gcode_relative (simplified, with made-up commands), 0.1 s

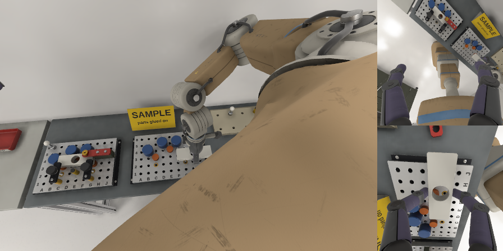R 205 -252 86, 0 0 -100, -74 67 0, 38, tips 0 -27 145, 0 27 146. L 402 77 527, 0 0 -100, 0 -100 0, 126, tips 0 75 146, 0 -74 147. Base. Head -49 60. Camera 59 -52 723, 33 -37 -87, -75 -66 0

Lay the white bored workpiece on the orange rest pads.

T1 G91 G1 X20.0 Y11.2 Z2.7 A-0.1 B0.2 C-0.3 S23.5
